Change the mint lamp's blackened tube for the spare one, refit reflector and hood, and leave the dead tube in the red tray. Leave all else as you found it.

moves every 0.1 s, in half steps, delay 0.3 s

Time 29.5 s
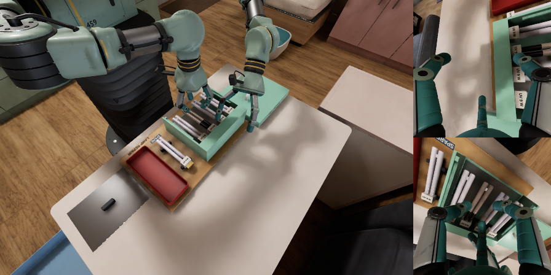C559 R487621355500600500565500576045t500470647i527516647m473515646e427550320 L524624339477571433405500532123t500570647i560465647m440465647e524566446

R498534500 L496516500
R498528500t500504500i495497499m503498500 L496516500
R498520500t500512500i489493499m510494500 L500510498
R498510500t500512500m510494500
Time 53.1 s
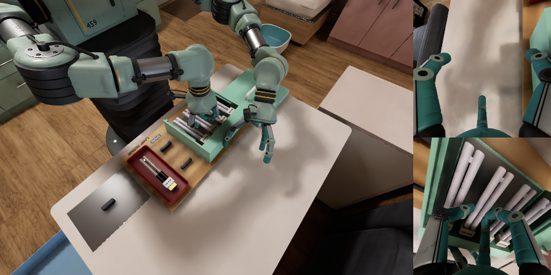C559 R495633347503600502563496578015t500477645i506511640m496511640e428558321 L534633319484570431403500523132t500583643i560465647m440465647e514575423

hold
hold
hold
Ri472477469m528477469 L496482502
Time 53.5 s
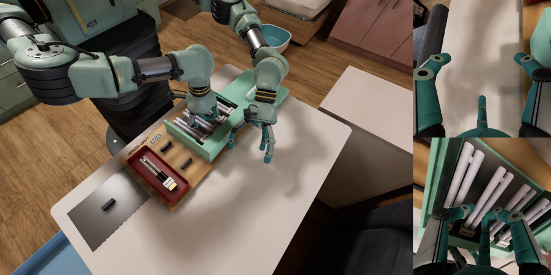C559 R495633347503600502563496578015t500477645i506511640m496511640e428558321 L534633319484570431403500523124t500570647i560465647m440465647e514575422

Rt500530483i480482481m520482481 L496466502
Rt500510495i500494498m499494498 L496432504
Rt500495501i518504506m481504506 L497406510t500497500i496502500m504502500
R498498502t500493501i522506506m477506506 L499394534500500498500t500490500i490506500m510506500
R498498502t500493501i525506507m475506507 L501400562498502496500t500490500i490506500m510506500
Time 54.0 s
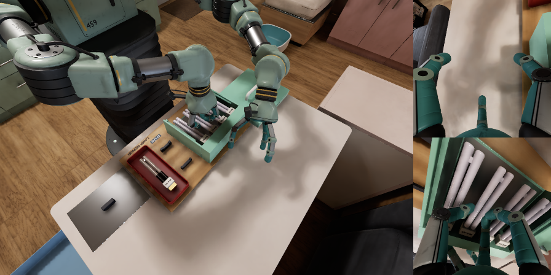C559 R495633347503600502563496578016t500476645i506511640m495511640e428558321 L534628319484570431403500523124t500570647i560465647m440465647e515572423

R498500502i519505504m481505504 L506428598t500491500i490506500m510506500
R498496504t500499500i505501501m494501501 L510454620496502494500t500494500i490506500m510506500
R500484502i498499499 L513476631496502494500t500495500i490506500m511506500
R502468500i495498499 L513482633496502494500t500494500i490506500m511506500
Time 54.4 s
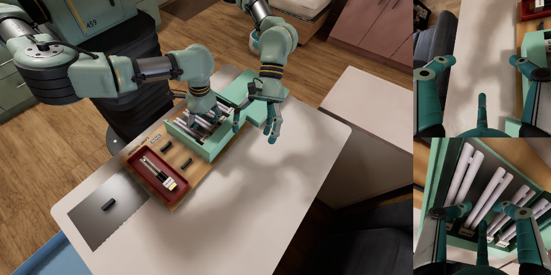C559 R494632348503600503562496578047t500469646i530517647m474515647e429558321 L535611328485570430403502523102t500560647i551471647m450471647e521561436

R498444498m499500500 L511484634496504494500t500493500i489506500m511506500
R492426495500498500500t500504500i496498500m504498500 L509482634496504494500t500492500i491505500m504502500e507492628
R476424482500490500500i495498500m505498500 L509482628496504494500t500492500i495502500m504502500
R457438463500478500500t500504500i495498500m505498500 L508484616t500488500i497502500m503502500
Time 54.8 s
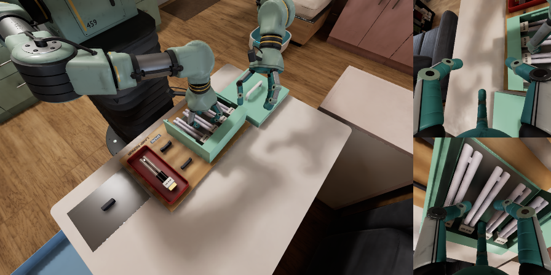C559 R495628348503600502562496578048t500469646i528516647m471516647e428555321 L538608351487568428403506524079t500553647i539478647m462478647e527558461

R437464445500466500500t500504499i494497498m506497498 L505488588498502496500t500496500i494503499m506504499
R424482432498460500500t500515494i481489491m519489491 L503492558t500482496i476514491m525514491
R420494426498456500500t500504499i494496498m507496498 L500494528t500496500i499500500m501500500
R420498426498454500500t500497502i504502502m497502502 Lt500484496i486508495m515508495
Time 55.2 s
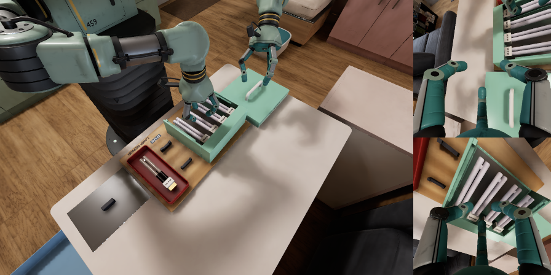C559 R489617343503600502553496584037t500474646i523513646m476514647e422547316 L541605372488567427404510525063t500542647i533481647m466481647e526557482

R420498428500454502500 Lt500504502i513493504m488493504
R420498428498454502500
R420496428498454500500 Lt500508502i512493503
R420498428498454500500t500499500
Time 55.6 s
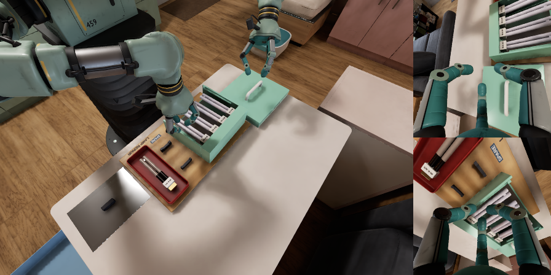C559 R475617330502600502528497596030t500476646i519511646m480511646e407545307 L541605375488567427404511526037t500530644i521488643m479487644e526557485

R420500428500454500500
R420500428498454502500
R420506428498454500500
R420508428498454500500
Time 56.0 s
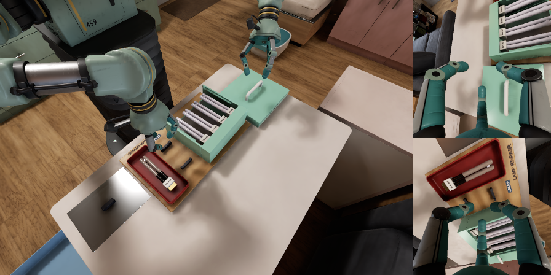C559 R461617317502600502501498600036t500474647i522513647m477513647e392544301 L541605376488567427404511526059t500538646i533481646m468481647e526557486

R420516428498456500500
R422520430498456500500e433504490
R424528432498454500500
R424532432498454500500
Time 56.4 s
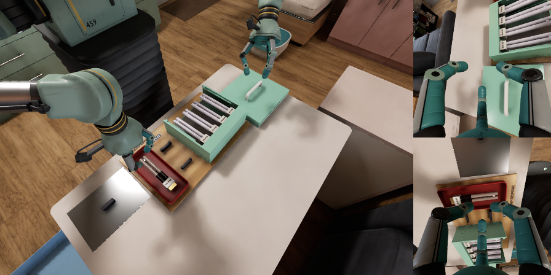C559 R447618304501600501473499596036t500474647i522513647m477513647e378544298 L541605375488567427404511526060t500538646i533481646m467481647e526557485

R426538434498454500500 L498496502
R426542434498454502500
R431542438498456500500
R435538443498460500500
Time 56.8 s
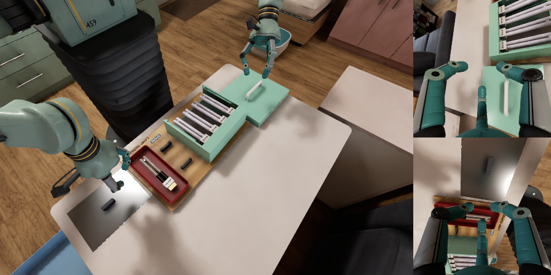C559 R434624292501600501447500585036t500474647i522513647m477513647e365546296 L541605375488567427404511526060t500538646i533481646m467481647e526557485

R450530456498468500500
R465520471498478500500
R483508485498488500500
R492502495
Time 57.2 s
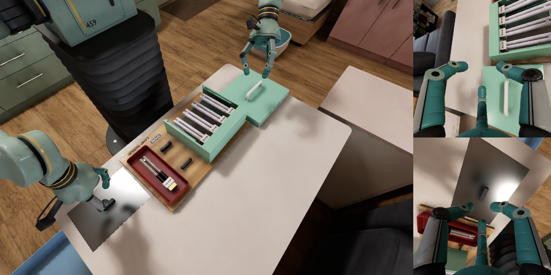C559 R423632282500600500428500570036t500474647i522513647m477513647e357550296 L541605375488567427404511526060t500538646i533481646m467481647e526557486

hold
hold
hold
hold
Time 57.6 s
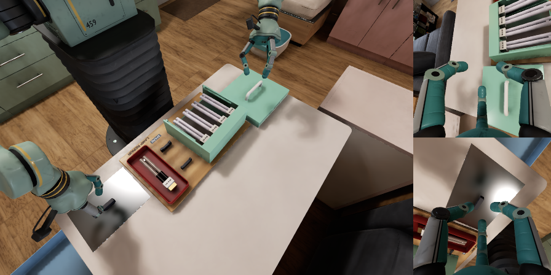C559 R420633280500600500425500566036t500474647i522513647m477513647e355551296 L541605375488567427404511526060t500538646i533481646m467481647e526557486

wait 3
R500496502 L500498500
hold
R500496502
hold
hold
R502508506 L498498502500496502500t500492500i493504500m507504500
R505522508502502500500 L498498502502492506500t500488500i490506500m510506500
R509540511 L498498502503482512500t500488500i490506500m511506500
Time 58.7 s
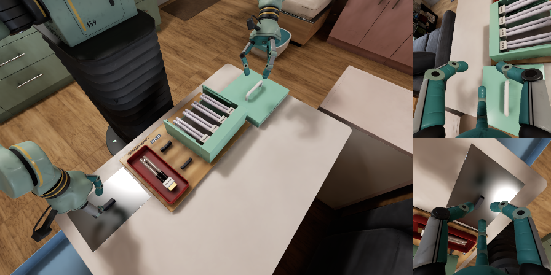C559 R421633280500600500425500566036t500474647i522513647m477513647e355551296 L541605375488567427404511526060t500538646i533481646m467481647e526557485

R509548511500504500500 L496498502506474520500t500498499i497502499m504502499
R507548511 L494498504508464525500t500492497i489506496m511507495
R503542508 L494498504509456531500t500499500i498501500m502501500
R500534504 L494498504509450533500t500491498i490506497m510506497
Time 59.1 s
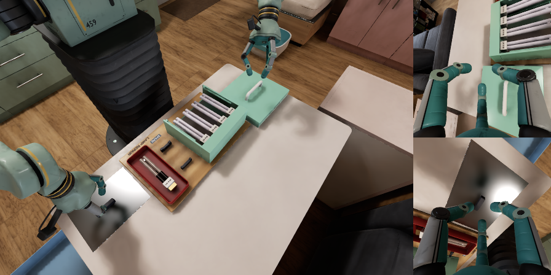C559 R422638281500600501425500566036t500474647i522513647m477513647e358554296 L541605375490568427402506519038t500526646i524486647m477486647e526557485

R500528502t500505500i496498500m504498500 L494498504509448535500t500488496i485508493m515509493
R498520502t500513500i490494500m510494500 L494498504507446536500t500500501i499501500m501501500e499474490
R498512500i490494500m511494500 L494498504507446536500t500505503i506496504m493496504
Rt500504499i497498499m504498499 L494500504505446536500
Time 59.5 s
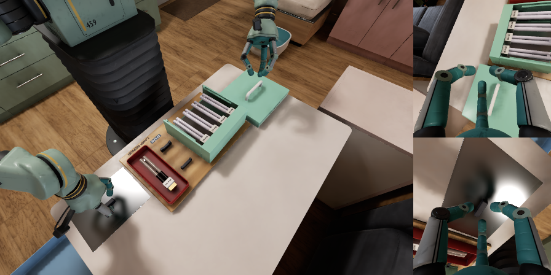C559 R423646282500600500426500567036t500474647i522513647m477513647e360558295 L541606376496570429401487492024t500521645i517490644m484490645e525553486

R498504500t500505496i491495495m509495495 L494500504505446536500m493496503
Rt500512492i484490489m516490489 L496500502503444534500
Rt500517490i479487486m520487486 L496498502501444534500t500501500i501500500
Ri485487489m515487489 L494498502501444532500
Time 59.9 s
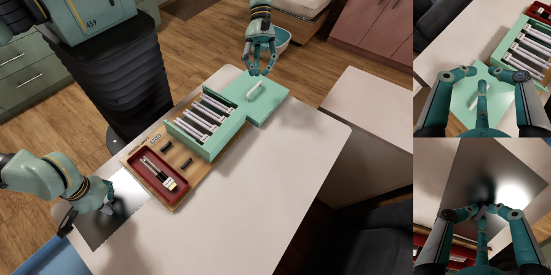C559 R423647282500600500426500567018t500484647i515509647m485509647e360558295 L540606377503573432414467461029t500523647i519489647m481489647e525549485

R498496502t500517491i490487492m509487492 L494500504499444532500
R498490502t500515493i492487493 L494500504499444532500
R498478502t500516492i492486493m508486493 L494500504497442532500e501492488
R498458502 L494500504497442530500
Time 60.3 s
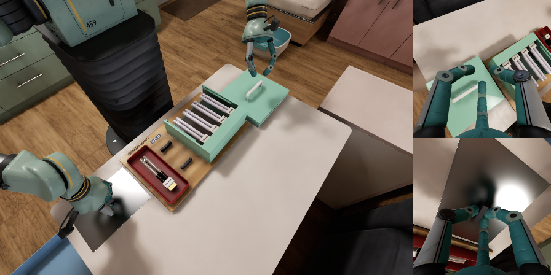C559 R423648282500600500426501567007t500486644i506508642m494508642e360559295 L540606377511575435440453435031t500524647i520488647m479488647e525547484

R498436502t500519490i493486493m507487493e496464502 L494498504494442529500
R498414502 L494498504492442529500
R498404502 L494498504492442529500
R498416502t500517491i487490490m513490490 L494500504490442529500
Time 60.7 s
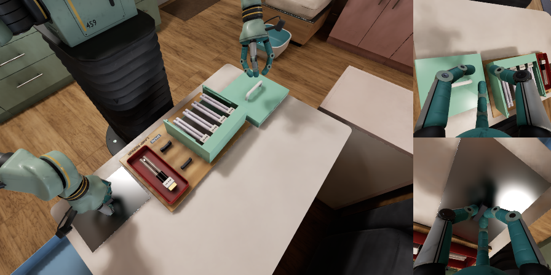C559 R423644282500600500426500567007t500484646i506507643m494507643e359556295 L540607378518577439475444421032t500524647i520488647m479488647e525546483

R500438502 L496500504490442527500
R500466502 L496500504488442525500
L496500502488444525500
L494500502488450521500
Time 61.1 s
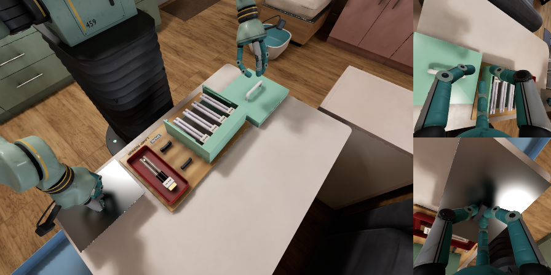C559 R423629282500600500426500567007t500484645i506507643m494507643e356548296 L539607378526578443514439422032t500524647i520488647m479488647e525548481

L494500502489458517500
L496498504493470513500
R498496502 L498498504497480508500
hold
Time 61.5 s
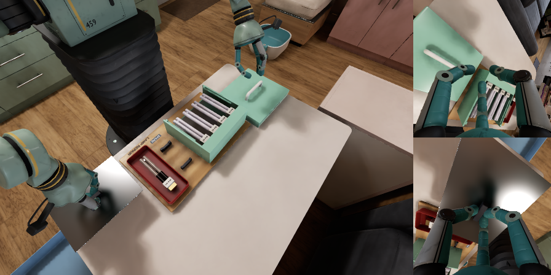C559 R423627282500600500426500567006t500485645i506507642m494507643e356548296 L539607379533578447546438437032t500524647i520488647m479488647e526550479

hold
L498498502498500500500
hold
hold
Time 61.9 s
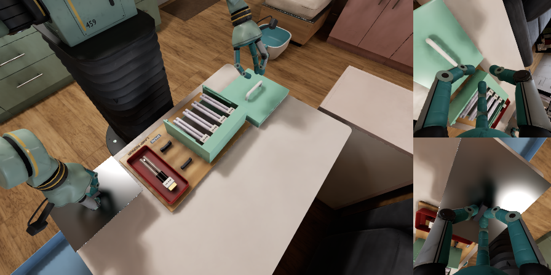C559 R423627282500600500426500567006t500485645i506507642m494507643e356547296 L539608379535579450557439444032t500524647i520488647m479488647e526550478

R509492509 L500496502500500500500
R520490518
R541482537i488488490m512488490
R561476553502498500500 L498498502
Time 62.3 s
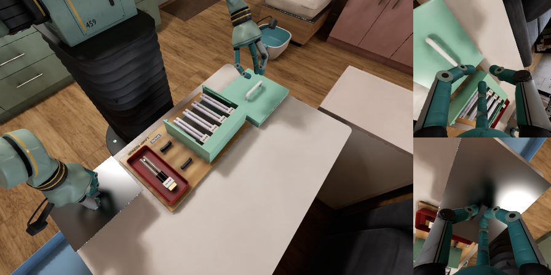C559 R423627282500600500426500567006t500485645i506507642m494507643e356547296 L539608379535579449557439444032t500524647i520488647m479488647e526551478

R580470568
R589468577502498498500
R593468580
R593470582500498498500e598478516
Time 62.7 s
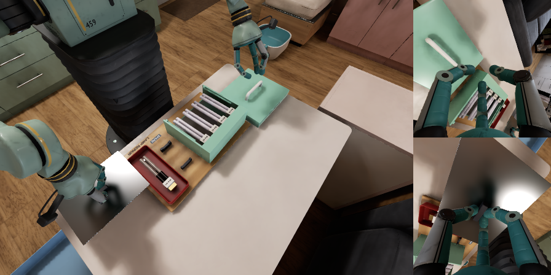C559 R431624288500600500426500567006t500485645i506507642m494507642e364545296 L539608379535579449557439444032t500524647i520488647m479488647e526550478

R591472585500496500500
R590476587502496498500
R588482591
R584488591502498498500
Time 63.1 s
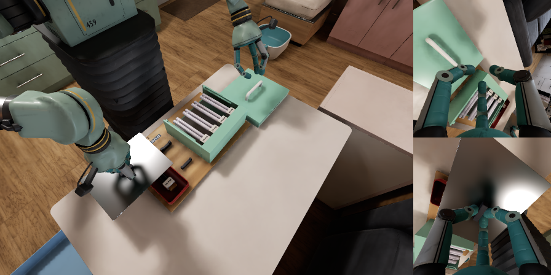C559 R447619302501600501425500566006t500485645i506507642m494507642e381542299 L539608379535579449557439444032t500524647i520488647m479488647e526551478

R582492595
R580496596502498498500
R580498598502498498500
R578500598
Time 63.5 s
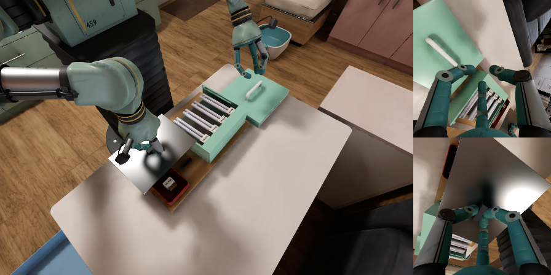C559 R463617318501600502424500565006t500485645i506507642m494507642e397541304 L539608379535579449557439444032t500524647i520488647m479488647e526550478

R578500598500498498500
R576500598500496498500
R572500592
R565500581502498498500
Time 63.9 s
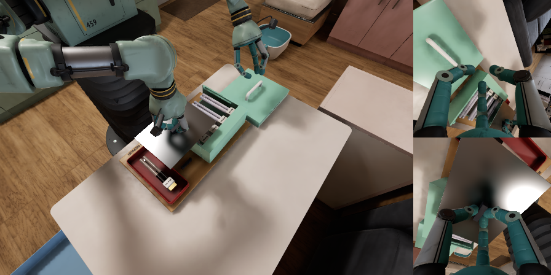C559 R478617335502600502423500564006t500485645i506507642m494507642e414542312 L539608379535579449557439444032t500524647i520488647m479488647e526550478

R549506560
R532510541
R514516523
R505518510
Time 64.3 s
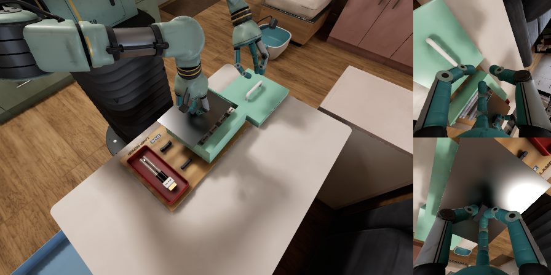C559 R491617350502600503422500562006t500485645i506507642m494507642e428544322 L539608379535579449557439444032t500524647i520488647m479488647e526550478

R498514502
hold
hold
hold
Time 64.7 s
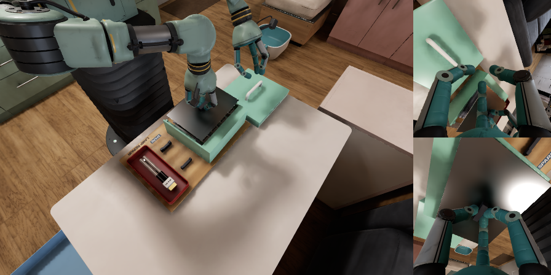C559 R495621355503600503422500562006t500485645i506507642m494507642e430546325 L539608379535579449557439444032t500524647i520488647m479488647e526550478

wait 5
R496496498
hold
hold
hold
R496504498500498500500 L499506508
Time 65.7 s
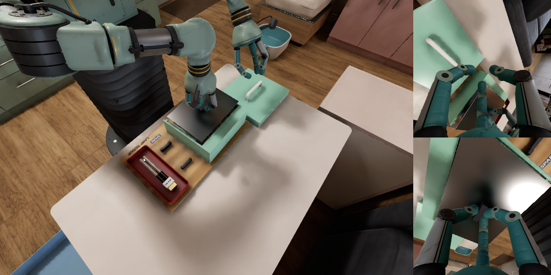C559 R495621354503600503422500562006t500485645i506507642m494507642e430546324 L539608379535579449557439444032t500524647i520488647m479488647e526550478

R496510498 L500520520500502500500
R498514496i489487490m512487490 L504546542500504500500e497524536
R502512498500500498500 L505566560500506500500
R502508498498500496500 L508580574500506500500
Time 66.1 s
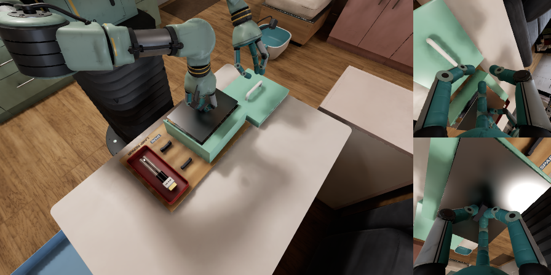C559 R494622354502600503421500562006t500485645i506507642m494507642e430547324 L539609380535579449557439444032t500524647i520488647m479488647e526551480

R500506498496500494500i487489490m512489490 L508580574500506500500
R496504496494500495500 L505564560
R492504497496500494500 L503544540
R492502497496500496500 L500520520500502500500
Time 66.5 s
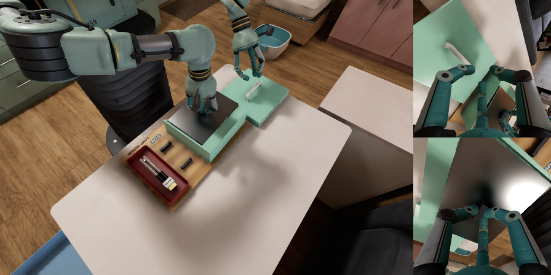C559 R495625354504600502421502562006t500484646i506507642m494507642e430548324 L541622392533579448555439442032t500524647i520488647m479488647e525558491

R492502497496500500500
R496504498494500502500
R498504502494500504500
hold
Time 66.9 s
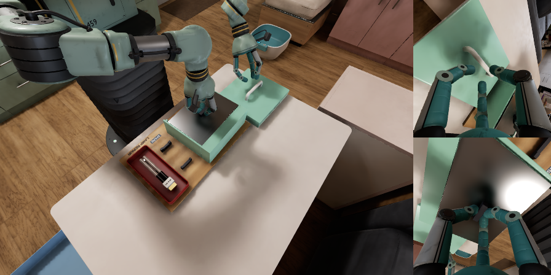C559 R494626353506600499421505562006t500484645i506507642m494507642e430548323 L542628397532579447554439442032t500524647i520488647m479488647e523562496

hold
hold
hold
hold
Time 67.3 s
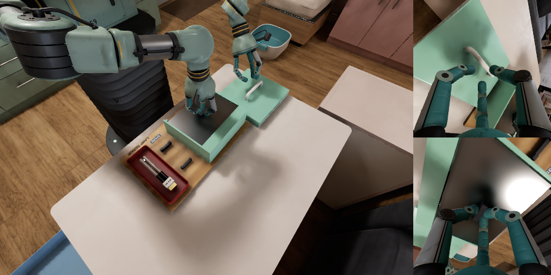C559 R495627353504600497421505562006t500484645i506507642m494507642e431548325 L542628397532579447554439442032t500524647i520488647m479488647e523562496

hold
L496496498
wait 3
Rt500513494i491491493m510492493 L501508492
Rt500504498i497497498m503497498 L507520483
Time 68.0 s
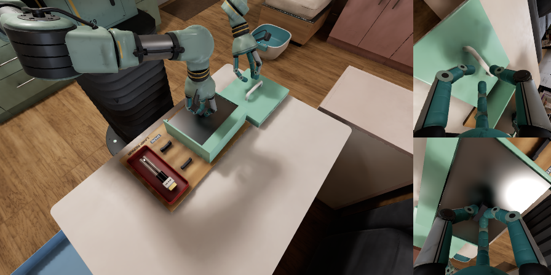C559 R495627353504600497421505561006t500484645i506507642m494507642e431548325 L541628397532579447554439442032t500524647i520488647m479488647e523562496

Rt500499500i501500500m499500500 L512532475
Rt500498500i502501500m498501500 L514536473502502498500t500496500i496502500m504502500
Rt500497500i503502500m497501500 L512534475t500495500i495503500m505503500e509514465
R496496500t500496500i503502500m496502500 L510528479t500495500e507510469
R496486500t500492500i512505502m488505502 L505516486t500495500i495503500m505503500
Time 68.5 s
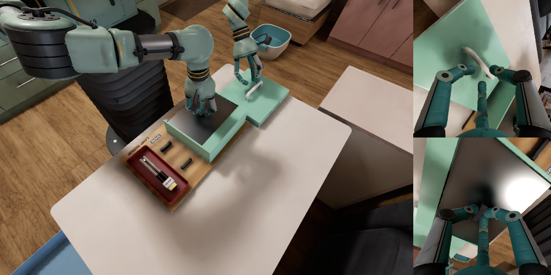C559 R495627353504600497421505562009t500483646i507508643m493508643e431548325 L543632394531579447554440441032t500524647i520488647m479488647e524564491

R496472500t500494500i512504503m488504503 L503508490t500495500i495503500m505503500
R496452500m490503503 L501504494t500495500i495503500m505503500
R492440497500500498500t500496500i508502502m492503502 L502502496t500495500i495503500m505503500
R477440484503498492500t500489500i513506501m488506501 L500502496t500495500i495503500m505503500
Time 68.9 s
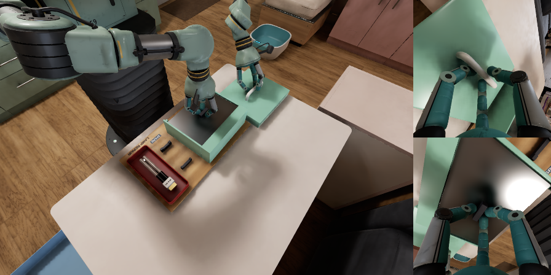C559 R494626353504600497421505562022t500477646i513511644m486511644e431547325 L545637390532579448553440441019t500518647i515491647m485491647e525566487

R457450467507496483500t500481501i519510501m482510501 L500502496t500495500i495503500m506503500
R433464447510494473500t500475501i523513501m477513501 Lt500494499i494503499m506503499
R418474435511494467500t500473500i525514500m475514500 L498500496t500499499i496502499
R410480429513492463500t500473500i525514500m475514500 L498500496t500485491i480512485m519512485
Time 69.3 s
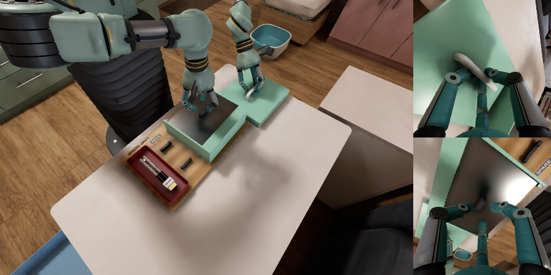C559 R493616352507600497421507561045t500468646i526515646m474515646e425541321 L546638390532579448553440441007t500512647i509494647m490494647e526566486

R410482431515492463500t500474499i525514499m475514499 L500502496t500471479i466520465m534520465
R410484431515492463500t500478499i520512499m480512499 Lt500463468i459524446m541524446
R412484431515492463500m487507499e325544445 L500500498t500465469i460523449m540523449
R412484429513490463500e322550461
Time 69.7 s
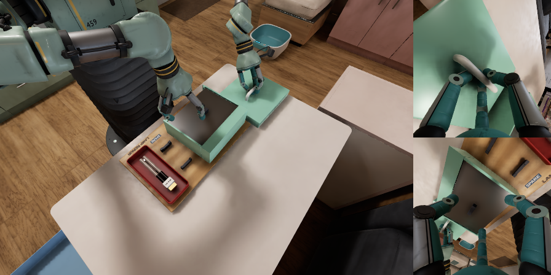C559 R480612341527596505421519559111t500436647i555532647m446532648e399544303 L546639389532579448553440441000t500508645i505497646m494497646e526567485

R412484429515490461500e322552479
R412484429515492461500e323554495 L496490500t500467471
R412486431515492463500e332546510 L498480500
R416484435513494465500e353544520 L498464500
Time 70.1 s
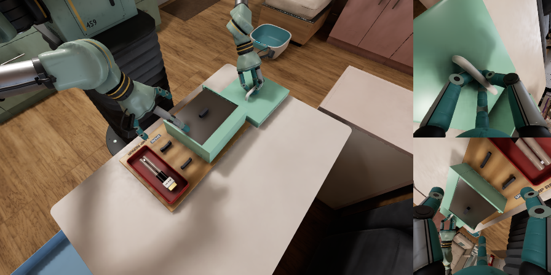C559 R465609329548587515424532556142t500418646i571541646m429541646e367552295 L546640388532579448553440441000t500506644i504498645m495498645e526567485

R425486440511492469500 L498448502
R442488453508494475500 L498426502
R459494469505496484500 L498410502
R479494486503498490500 L500400502
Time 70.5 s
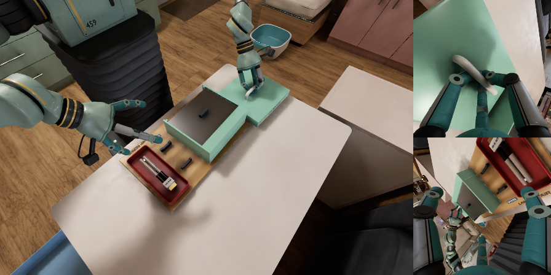C559 R450606317565572524430544556142t500418646i571541646m429541646e339560299 L546636388532579448553440440000t500506644i504498645m495498645e526564486

L500404502
L498424502
L498446502e498472498
L498470502e498480500
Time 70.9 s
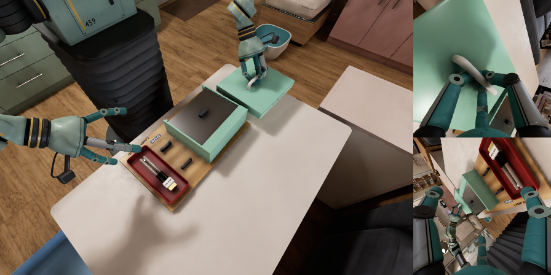C559 R444605312571564528434549556142t500418646i571541646m429541646e331562301 L546621388532579448553439441000t500506644i505498645m495498645e525557488

Re508498495 L498484502
hold
hold
hold
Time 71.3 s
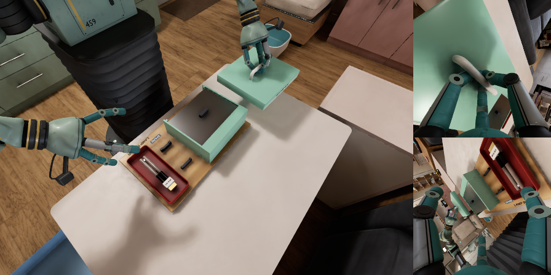C559 R444605312572564528434549556142t500418646i571541646m429541646e331563301 L546613388532579448553439441000t500506644i504498645m495498645e525553489

hold
hold
hold
hold
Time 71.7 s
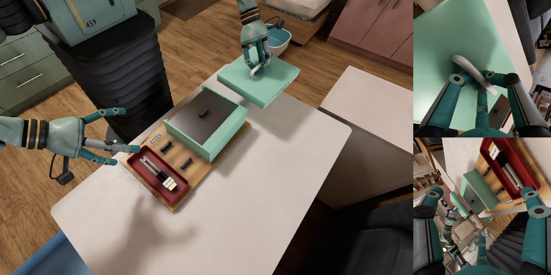C559 R444605312572564528434549556142t500418646i571541646m429541646e331562301 L546613388532579448553440441000t500506644i504498645m495498645e525552489

R500498504 L500498502
hold
hold
hold
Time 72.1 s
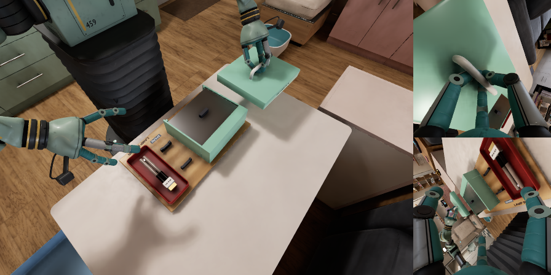C559 R444605312571564528434549556142t500418646i571541646m429541646e331562301 L546613388532579448553440441000t500506644i504498645m495498645e525552489

L490494495
L477494484500498500500
L453494462
L431494444502496500500
